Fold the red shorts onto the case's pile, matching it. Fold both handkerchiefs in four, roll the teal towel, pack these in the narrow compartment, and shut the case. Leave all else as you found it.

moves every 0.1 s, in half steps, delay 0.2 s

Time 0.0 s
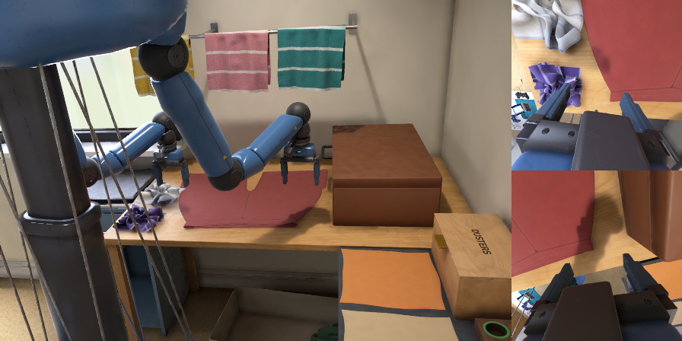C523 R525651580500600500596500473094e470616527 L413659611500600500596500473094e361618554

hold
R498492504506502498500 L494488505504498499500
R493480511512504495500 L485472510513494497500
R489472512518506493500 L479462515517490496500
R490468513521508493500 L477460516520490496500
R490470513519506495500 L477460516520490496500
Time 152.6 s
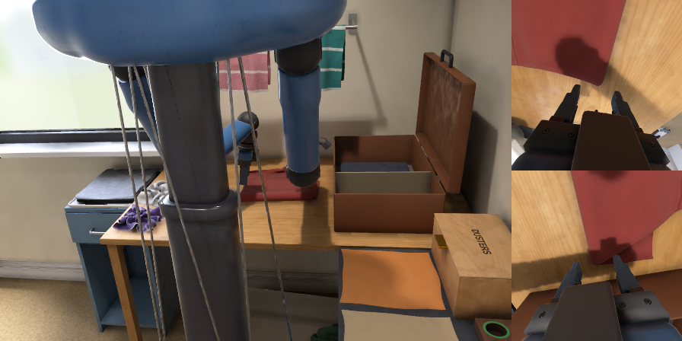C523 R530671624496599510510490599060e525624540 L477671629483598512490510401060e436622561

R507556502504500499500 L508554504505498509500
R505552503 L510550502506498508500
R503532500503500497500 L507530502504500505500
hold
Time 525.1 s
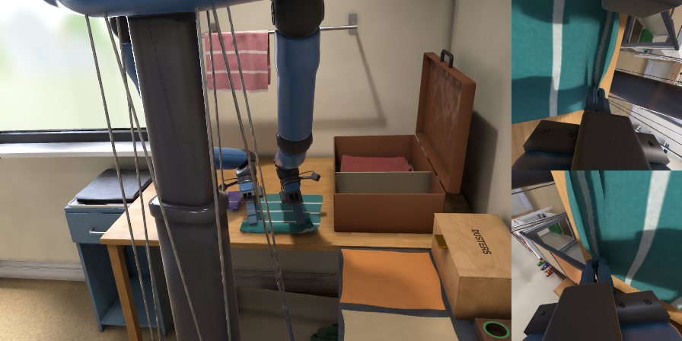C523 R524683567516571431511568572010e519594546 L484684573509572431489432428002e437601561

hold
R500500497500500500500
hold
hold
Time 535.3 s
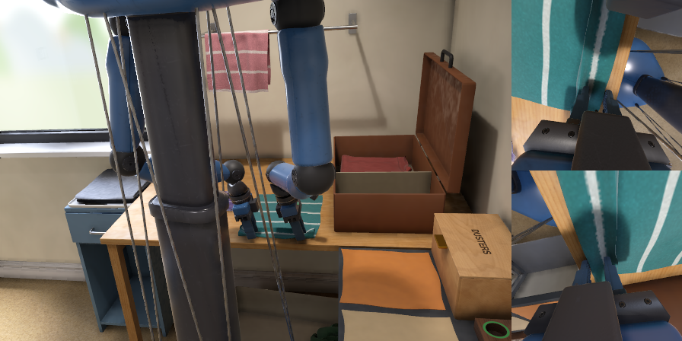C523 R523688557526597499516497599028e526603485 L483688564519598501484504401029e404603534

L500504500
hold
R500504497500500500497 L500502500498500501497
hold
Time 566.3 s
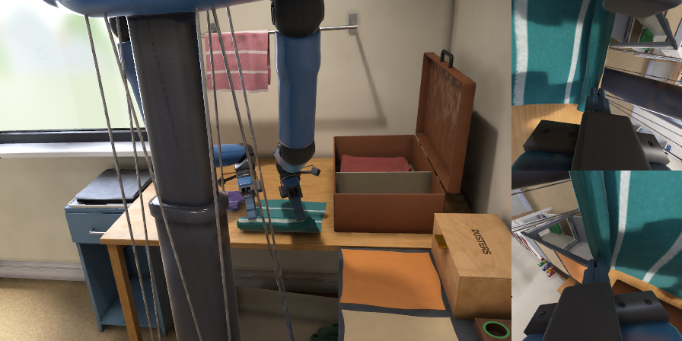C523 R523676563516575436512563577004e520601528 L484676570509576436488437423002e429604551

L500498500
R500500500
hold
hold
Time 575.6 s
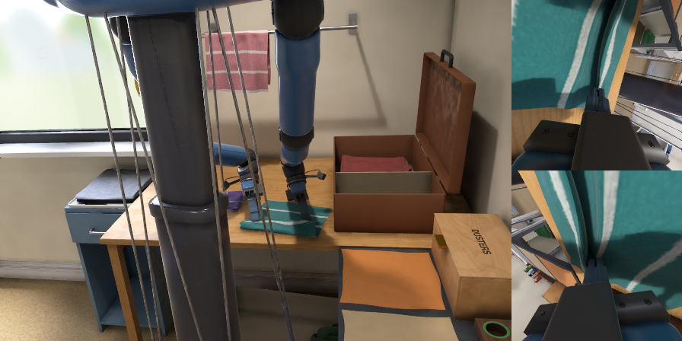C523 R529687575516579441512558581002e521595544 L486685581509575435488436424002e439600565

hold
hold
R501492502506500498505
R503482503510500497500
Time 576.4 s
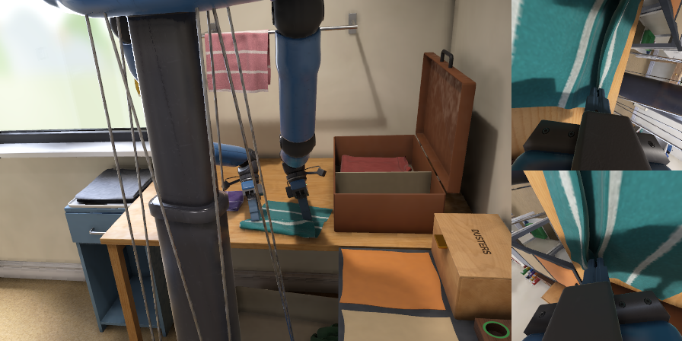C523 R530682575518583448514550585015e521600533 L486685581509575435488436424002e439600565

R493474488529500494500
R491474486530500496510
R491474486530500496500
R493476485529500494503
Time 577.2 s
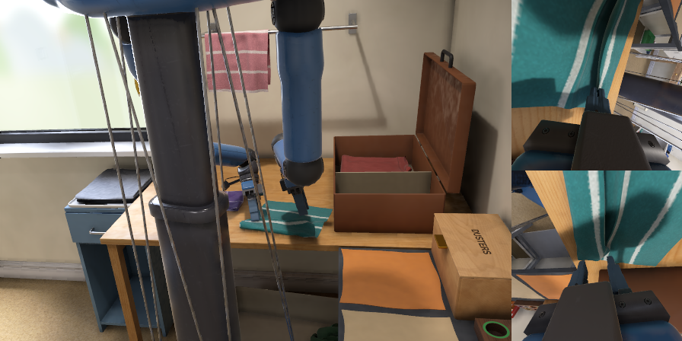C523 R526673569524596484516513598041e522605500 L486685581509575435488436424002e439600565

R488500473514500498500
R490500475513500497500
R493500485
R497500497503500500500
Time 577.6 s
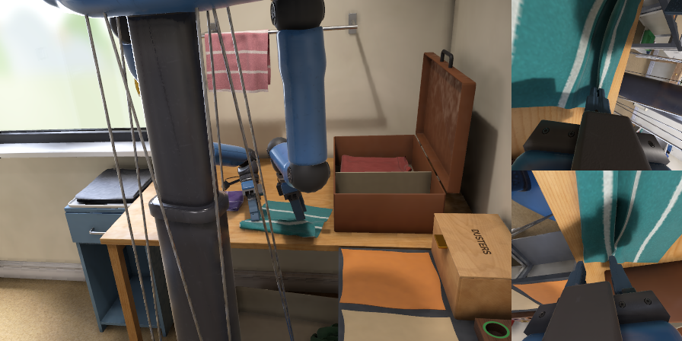C523 R524673563526596495516501599045e525604489 L486685581509575435488436424002e439600565

hold
hold
R500500500
hold
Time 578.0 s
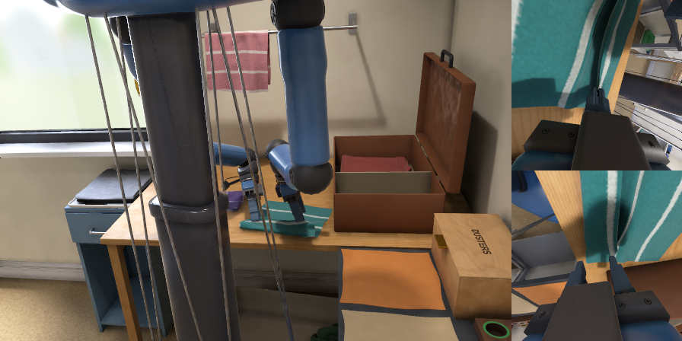C523 R523673563526596496516500599045e525604488 L486685581509575435488436424002e439600565

L500498500503500500515
L501496504506500501500
L501496507508500501519
L501496507507500499500
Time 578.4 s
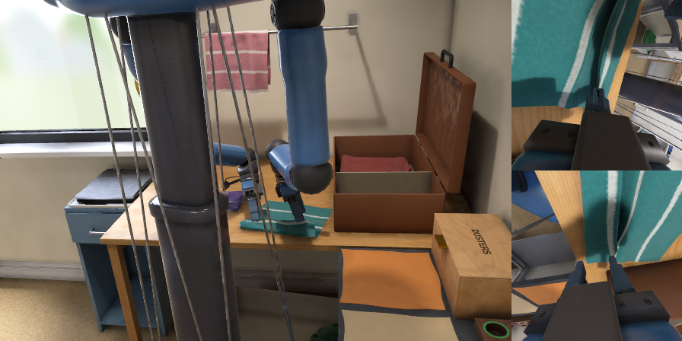C523 R523673563526596496516500599045e525604488 L486684582509577437488438423010e438600564

L501494507504500499508
R500500500500498500500 L499494506504500499500
L502494509507500499500
L503494516510500500500
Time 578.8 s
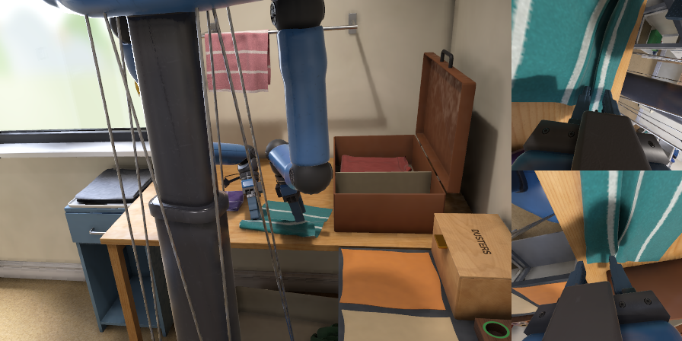C523 R523673563526596496516500599045e525604488 L486683583510579440487441420026e437601562

R500498500 L504494520513500497500
R500498500498500501500 L504492520513500497500
R498500504498502501510 L502488514516500497508
R498500510500504500500 L501478507519502497500
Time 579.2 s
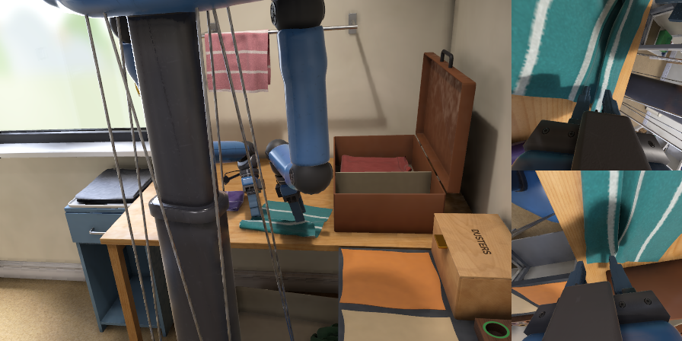C523 R523673563526597496515500599045e525604488 L487682587511584447487448415026e435602560

R497500513500506500520 L500470500520504496514
R499502514500508500500 L499466498522506495500
R499504514500506500507 L496474493522506495520
R497504513500504500500 L495490481523506496500
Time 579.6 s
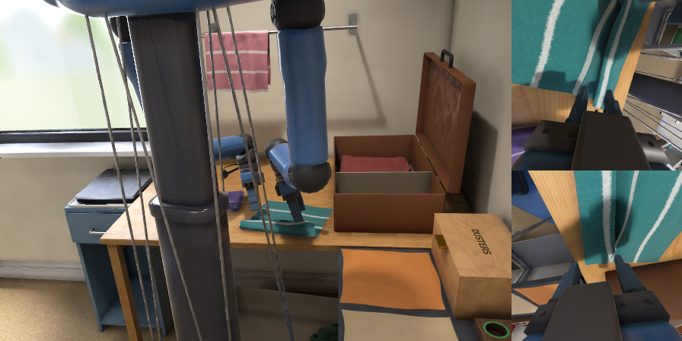C523 R523673566525597494520500598071e524604491 L486675588512592463482465408046e430604552

R498506510500504500507 L494502474525506495511
R499506508500506500500 L494504474523506494500
R499504508500506500507 L493502472523506494512
R498504510500504500500 L493502472523506494500
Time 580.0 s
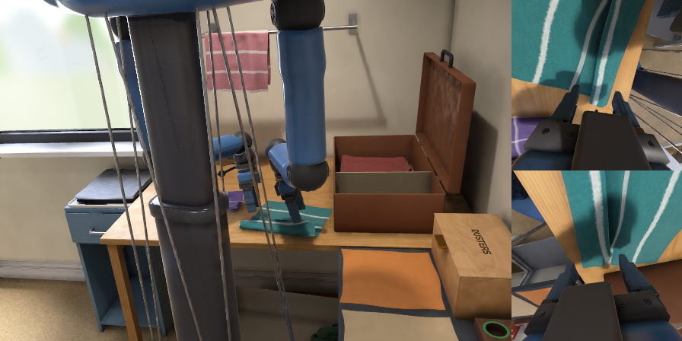C523 R523675568525597493523501597079e523604495 L485675583514596477478480405062e421605542

R498514507502504499500 L494512477521506493500
R499530506502506499500 L493528482519508495500
R501538502500506500500 L495538488515506496500
R501536502 L498536494
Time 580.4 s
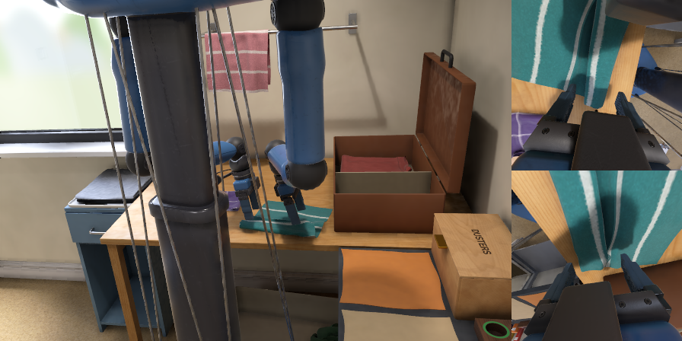C523 R522678569525596493527500596086e523605497 L484678578517598493472498404074e412604535

R500534500500502500500 L500532500
R500532500 L500532500
R497522497 L499524498
R495510491500502500500 L499510496500502500500
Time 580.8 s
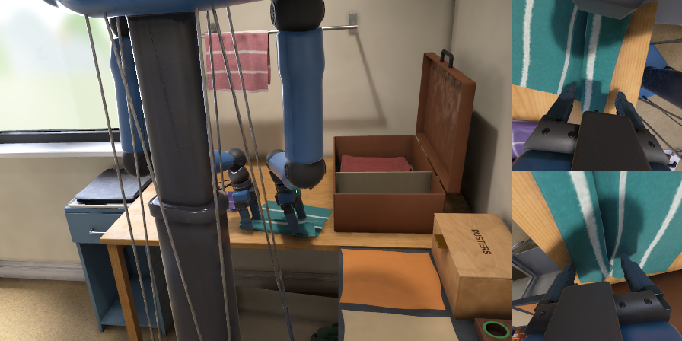C523 R522686570525596492529500596086e522605500 L484686577518598495471500404074e412604535

R494502484500502500497 L498502494
R496500483500502500500 L496500493
R494500484500504500500 L498498494500502500497
R494500484 L498500494
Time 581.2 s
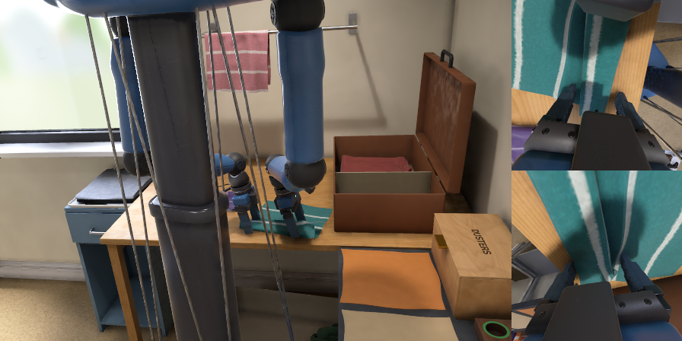C523 R521688567525596492530500595083e523605498 L483688576518598495470501404074e412604535

R496500485500502500497 L496500495
R494500487 L497500497
R494500487500504500497 L499500496500502500500
R496500485 L499500496
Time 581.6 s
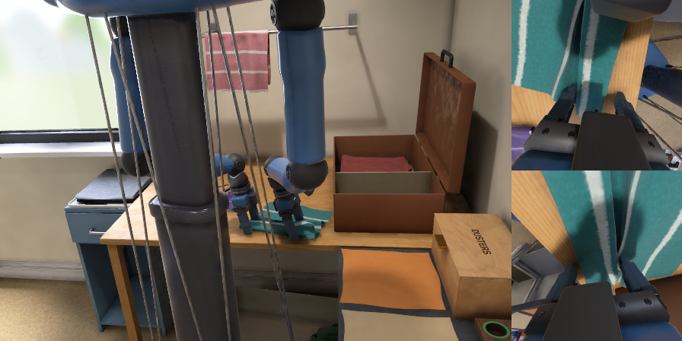C523 R520688564525596491532500595080e524605495 L483688575518598495469501405071e411604534

R496500485498502501497 L497498497500502500497
R496498485
R494498487500502500497 L500500497
R494500487 L499500496
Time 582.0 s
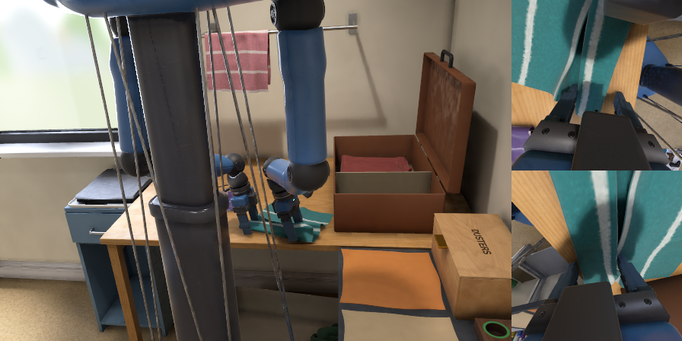C523 R519688561524596490534501594074e524604493 L482687575518598495468501405068e410604534

R497500490500502500500
hold
L502500499500502500497
hold
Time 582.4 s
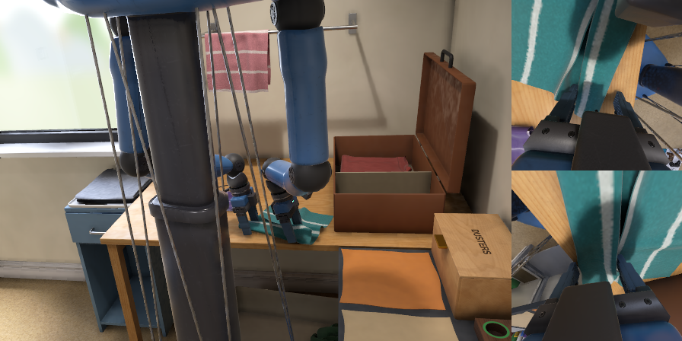C523 R518688558524596490535500594071e525604492 L482687574518598495468501405068e410604534

L500500500
hold
hold
hold
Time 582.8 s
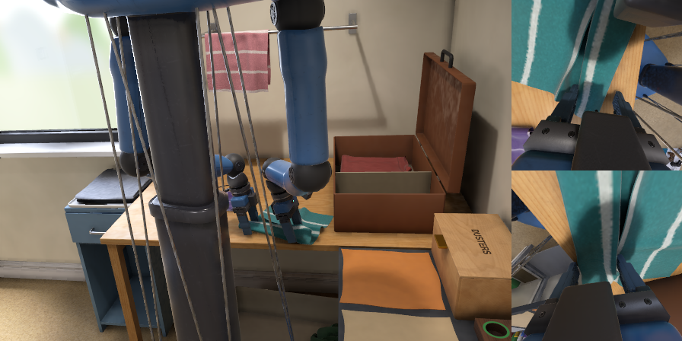C523 R518688559524596490535501594071e525604492 L482688574518598494467501406065e410604534

R501492502
R502486506501502502500
R504484507
R502482506500500500497
R504476507
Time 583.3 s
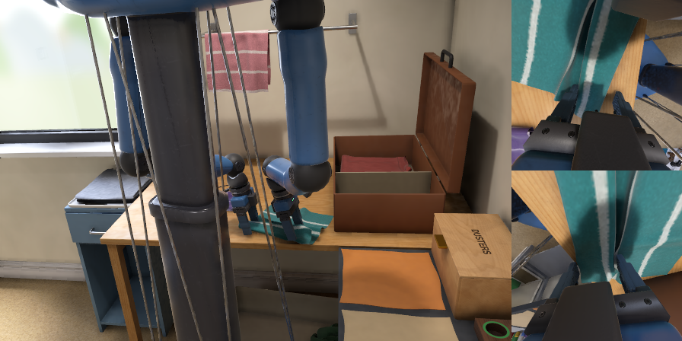C523 R519685560524597491536500593071e525604492 L482688574518598494467501406065e410604534

R505470509
R505468509
R505470512500500500497
R512482527
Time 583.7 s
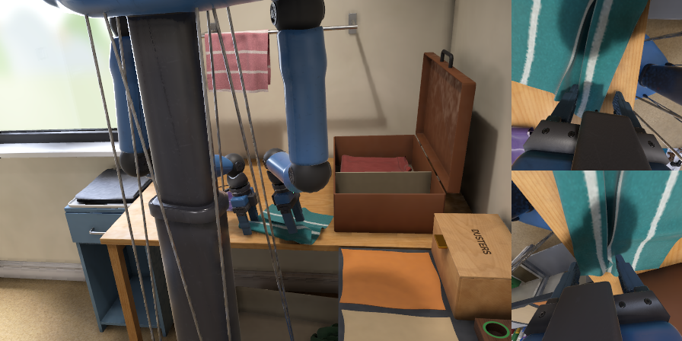C523 R520679561524597491536500593068e525604491 L482688574518598494467501406065e410604534

R519496542500500500497
R520504546
R518504547502498499497
R520502549
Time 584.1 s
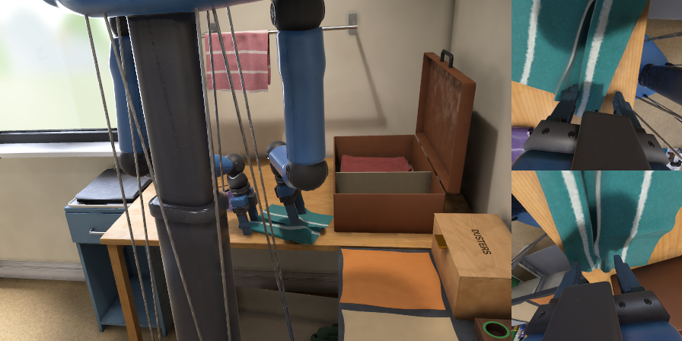C523 R523677569523597491536500593062e523605497 L482688574518598494467501406065e410604534

R521500547500500500497
R520502546
R517504543500498500497
R511512529
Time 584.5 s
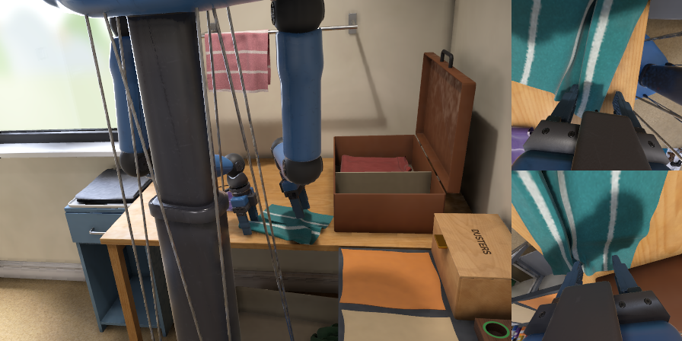C523 R527678580524597491535500594056e521605507 L482688574518598494467501406065e410604534

R506522513502500499497
R502526506
R501526504500500500500
R502526506
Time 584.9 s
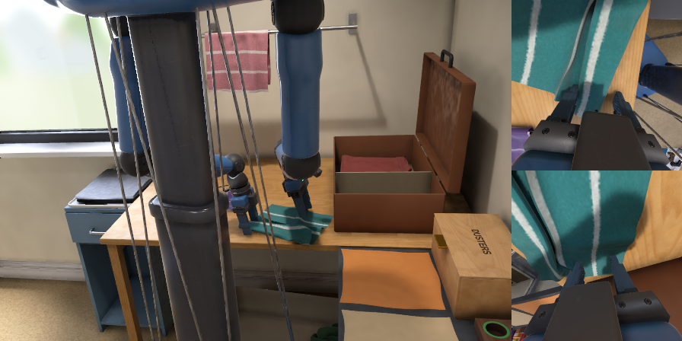C523 R529682584524597491535500594050e521604512 L482688574518598494467500406065e410604534

R504524507
R503514503
R500504500
hold
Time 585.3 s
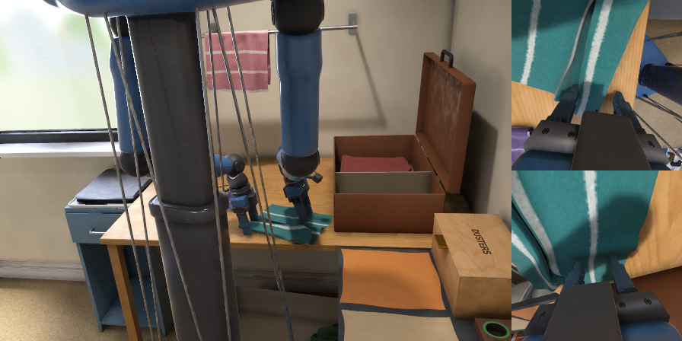C523 R530687585524597491535500594050e521604515 L482688574518598494467500406065e410604534

hold
hold
hold
hold
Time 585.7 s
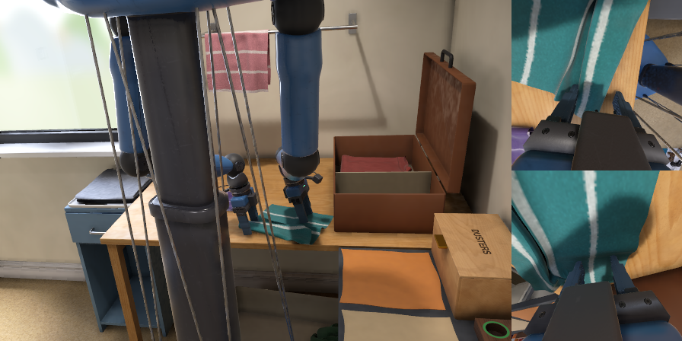C523 R530687585524597491535500594050e521604515 L482688574518598494467501406065e410604534

R500502500
hold
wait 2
R502500499
R502502499
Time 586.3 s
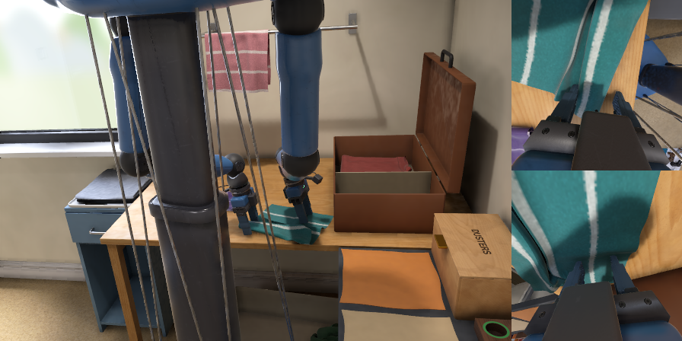C523 R530687585524597491535500594050e521604515 L482688574518598494467501406065e410604534

hold
hold
hold
R499500506500496500500
R500500516500492500500
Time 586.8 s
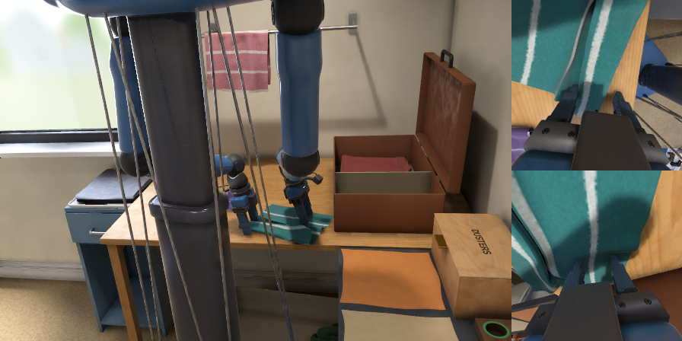C523 R530688585524597491535500594050e521604515 L482688574518598494467501406065e410604534

R499500521500488500500
R499502524500488500500
R498502523500488500500
R498502523500488500500
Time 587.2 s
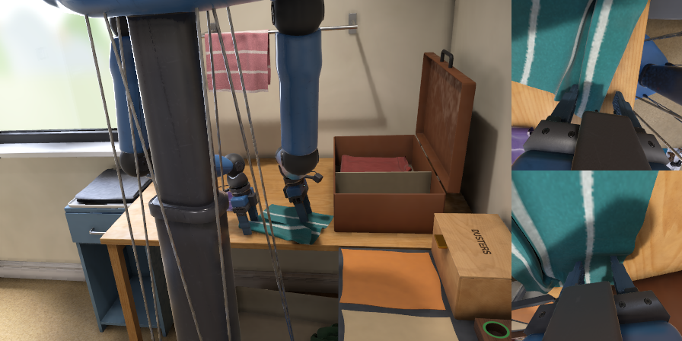C523 R530688590525597493526500596050e521603518 L482688574518598494467501406065e410604534

R498502523500488500500
R498502523500488500500
R498504523500488500500
R498504523500488500500
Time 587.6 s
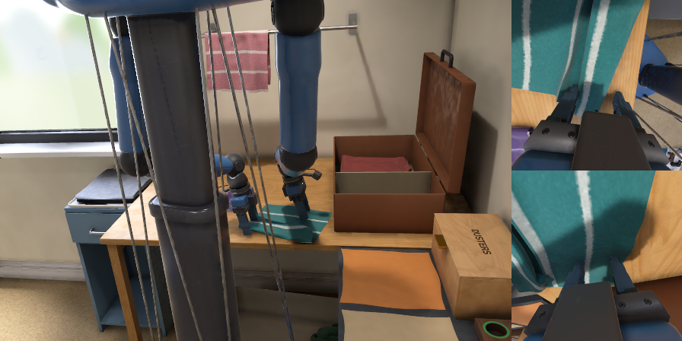C523 R529688594525597495518500598050e520603523 L482688574518598494467501406065e410604534

R497502521500488500500
R495502522500488500500
R495504522500488500500
R497504521500488500500
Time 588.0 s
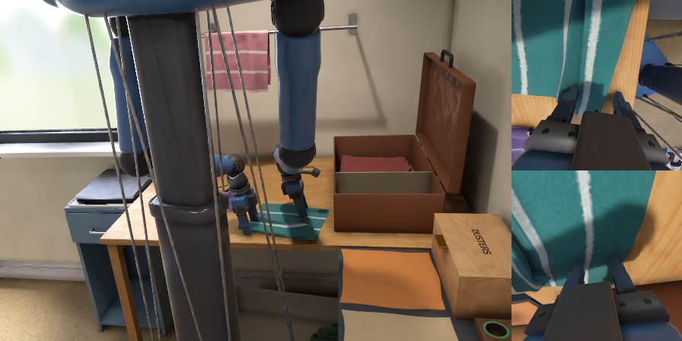C523 R528688599526597498509500600050e520602526 L482688574518598494467501406065e410604534

R495504522500488500500
R495502522500488500500
R496502517500492500500
R496502508500496500500
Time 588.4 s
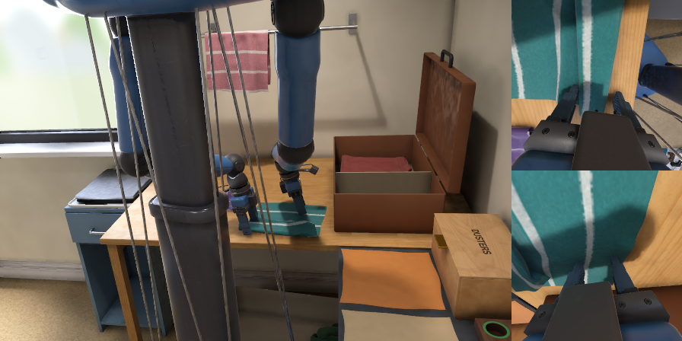C523 R527688604526597500500500600050e519601530 L482688574518598494467501406065e410604534

hold
R502502499
hold
R500494497 L501494502500498500503
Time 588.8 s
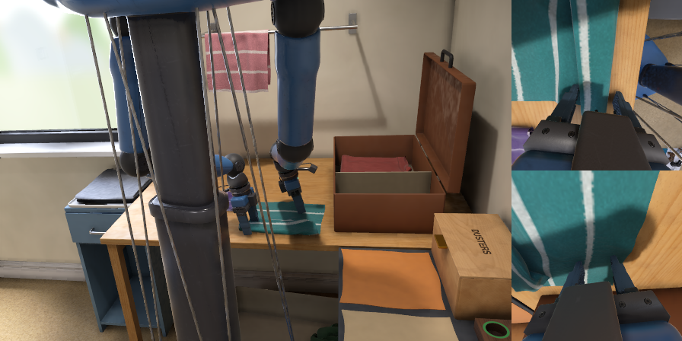C523 R527688605526597501498500600050e519600531 L482688574518598494467501406065e410604534

R499480493500502500500 L501486504499496498500
R498470491 L501480504499496498505
R497466490500502500500 L501478504500494500500
R495470481500504500497 L500480503500494500497
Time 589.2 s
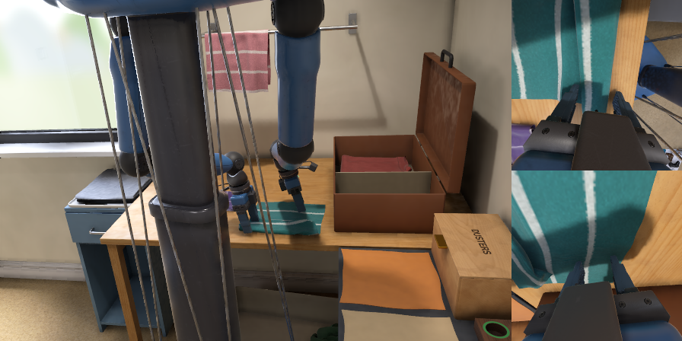C523 R527684604526597500499500600050e519601528 L482685575519598494469500405066e410604533

R492478468500506500500 L499482498498494501497
R490486459500506500500 L499484496500494500500
R490486456500506500500 L501486494500494500500
R490486456500506500500 L501484494500494500497
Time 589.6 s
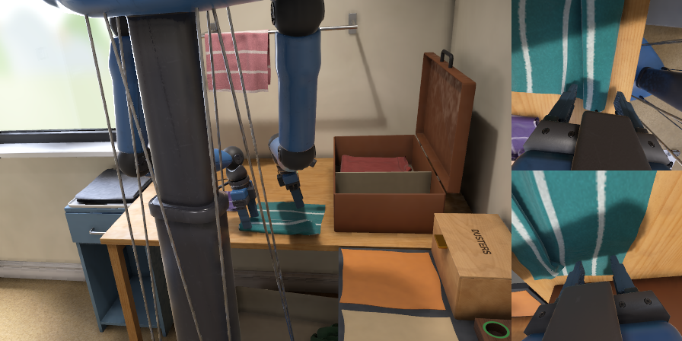C523 R525679598526597500502500600050e519603521 L482681575519598495474500404067e408603532

R489486455500506500497 L498484494500494500500
R487492453500506500500 L498490494500494500500
R486498449500506500497 L499496493500496500500
R487502446500506500500 L501500492500496500497
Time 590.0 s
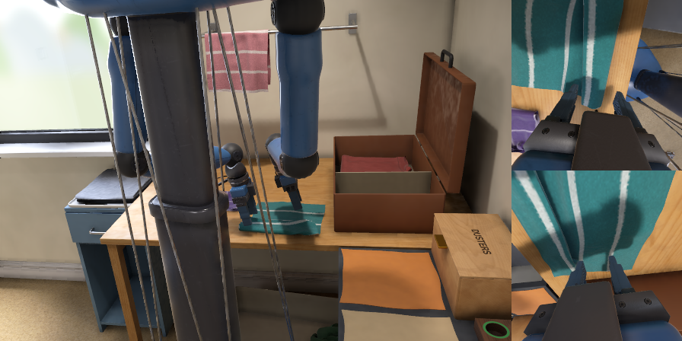C523 R522676587526597499507499600044e520604511 L482678573519598496478500402064e407603532

R487504443500506500497 L500500490502496499500
R485504445500506500500 L498500491503496500497
R485502445500506500497 L498502491501496502500
R485502445500506500500 L498502491500496500497
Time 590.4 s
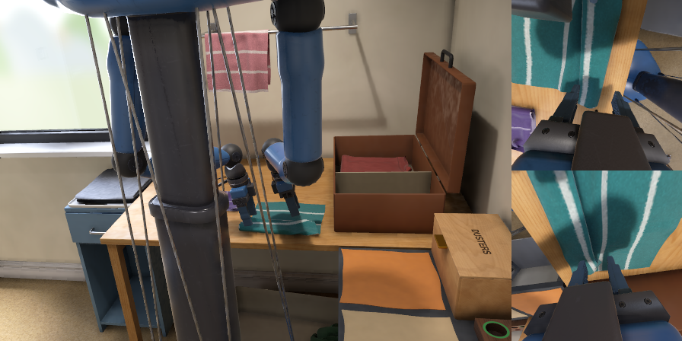C523 R519677575526597498512499599038e522605500 L482678572519598497481501402058e405603531

R485504445501506502497 L499500493502496499500
R490508456 L501504494502496499497
R495518478 L500514497
R499524496502500499500 L500520500500500500497
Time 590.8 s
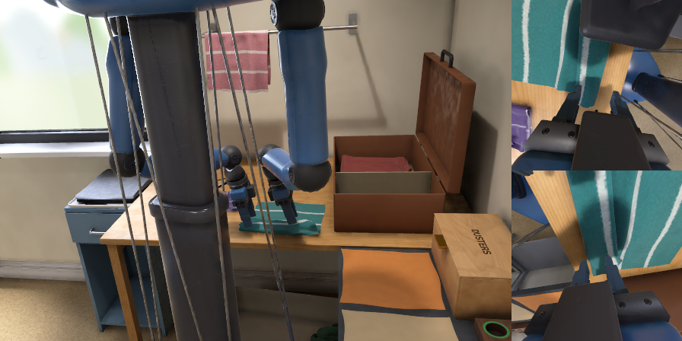C523 R517678564525597498515498599032e526604491 L482679570519598499485502401052e403602531

R500526500 L501522502502500499500
R500526500 L501522502503500500497
R500524500501500502497 L500520500
R499518498 L500516500502500499497
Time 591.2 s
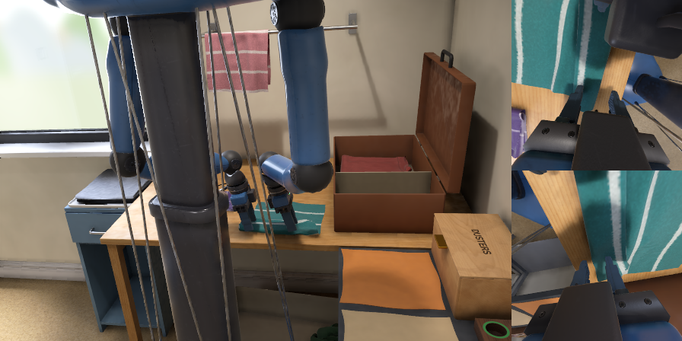C523 R516684563526597499515497599032e526604491 L482683570519598500485503401046e404603532

R499508498
R500500500502500499500 L499502498500500500497
hold
R500500500 L500500500500500500497
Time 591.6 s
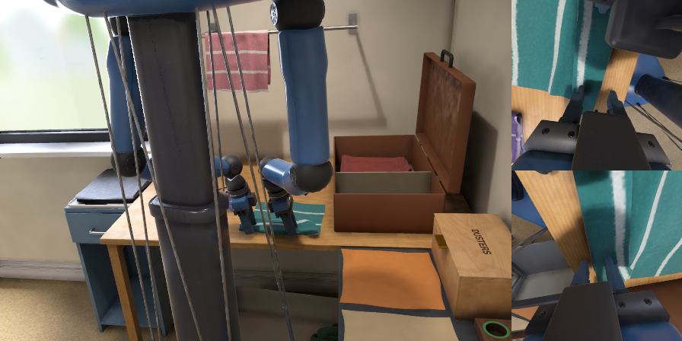C523 R516686563526597500516496599029e526604491 L482686570520598500485504401040e404603532

hold
L500498500500500500497
hold
L499500498500500500497
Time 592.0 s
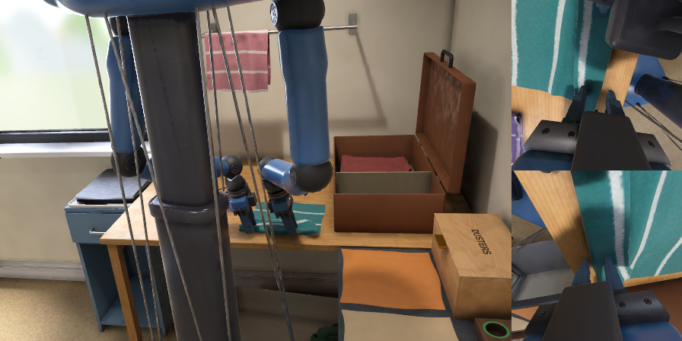C523 R516686563526597500516496599029e526604491 L482686570520598500485504401034e404603532

hold
L500500500
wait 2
R500500503
hold
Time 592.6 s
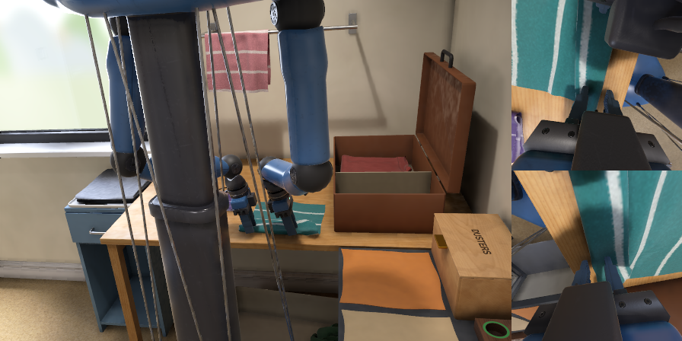C523 R516686563526597500516496599029e526604491 L482686570520598500485504401031e404603532

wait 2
L500500500
L500502500
R502502499 L500504500
L500504500
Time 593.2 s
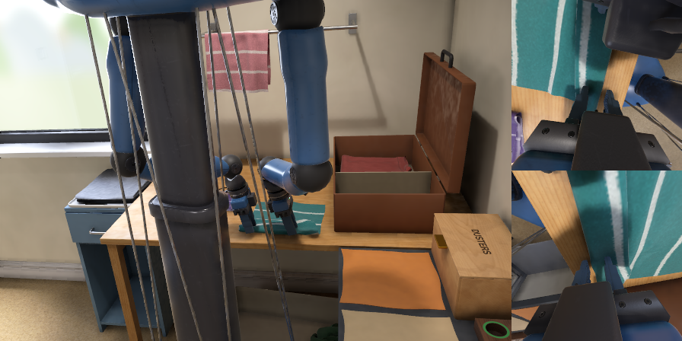C523 R516686563526597500516496599029e525604492 L482686570520598500485504401031e404603532

hold
L500502500
R500502500
hold
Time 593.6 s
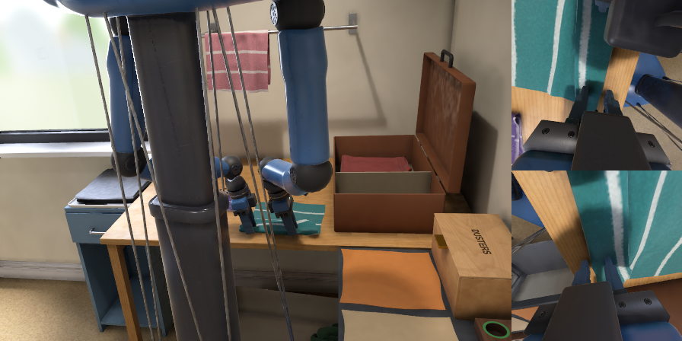C523 R517686563526597500516496599029e525604492 L482686570520598500485504401031e405603532

hold
hold
L502502499
hold
R500502500
